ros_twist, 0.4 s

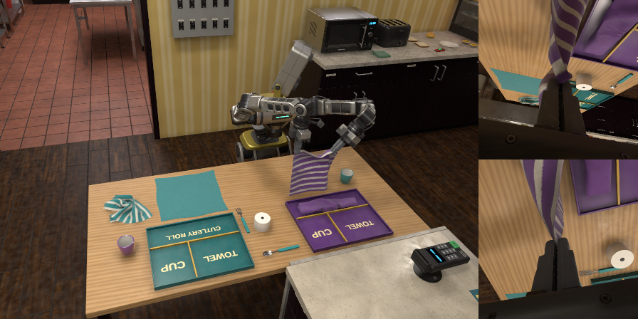R 510 -108 266, 0 0 -100, 100 -1 0, 2. L 511 77 231, -1 -64 -77, 100 -1 1, 2. Base. Camera 1708 -798 1178, -77 27 -58, 30 95 4

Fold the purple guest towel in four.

right_twist: {linear: {x: -0.003, y: 0.000, z: 0.003}, angular: {x: 0.00, y: 0.00, z: 0.00}}
right_gripper: {position: 0.003}
left_twist: {linear: {x: -0.005, y: -0.002, z: 0.005}, angular: {x: 0.03, y: 0.00, z: -0.11}}
left_gripper: {position: 0.003}
cmd_vel: {linear: {x: 0.000, y: 0.000}, angular: {z: 0.000}}
